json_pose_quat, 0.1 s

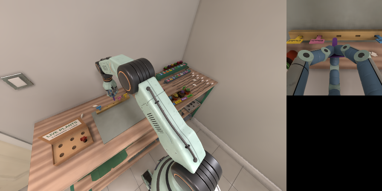R 615 76 987, 0 0 -100, 47 89 0, 1, tips 0 -7 146, 7 3 146, -9 6 147. Base. Head -33 46. Camera 39 166 1534, 58 -38 -72, -55 -84 0
{"arm": {"position": [0.615, 0.076, 0.987], "rotation": [0.001, 0.240, 0.971, 0.001], "gripper": 0.001, "thumb": [0.000, -0.007, 0.146], "index": [0.007, 0.003, 0.146], "middle": [-0.009, 0.006, 0.147]}, "base": [0.000, 0.000, 0.000], "head": [-0.582, 0.807]}

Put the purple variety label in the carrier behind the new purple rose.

{"arm": {"position": [0.599, 0.035, 1.016], "rotation": [0.006, 0.244, 0.970, 0.000], "gripper": 0.000, "thumb": [0.000, -0.001, 0.143], "index": [-0.001, -0.001, 0.142], "middle": [0.002, -0.001, 0.142]}}
